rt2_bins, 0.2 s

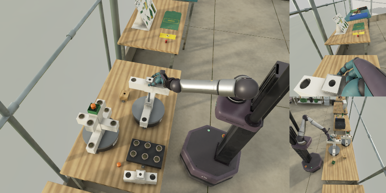R 587 156 401, 75 14 -64, 17 -98 -2, 35, tips 14 13 125, 14 80 126, 6 45 63, -10 43 56, -22 41 51. Base. Camera 270 1004 1359, 25 -58 -78, -91 -41 2

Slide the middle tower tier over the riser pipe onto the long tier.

0 128 128 91 128 128 128 203 128 128 128 128 128 128 128 128 128 128 128 128 128 128 128 128 128 128
